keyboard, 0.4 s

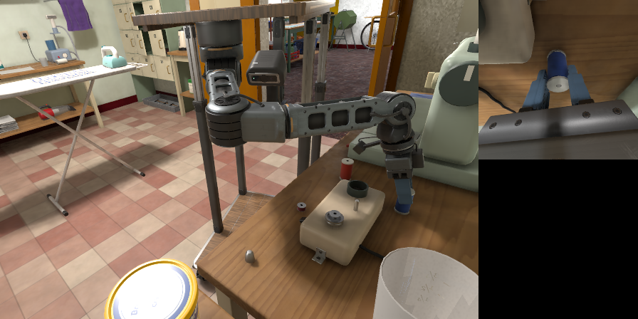R 381 432 546, 27 95 -15, 50 0 86, 32. Camera 1370, -4 49 87, 100 7 0

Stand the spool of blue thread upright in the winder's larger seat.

> a1 r23 s1 x8
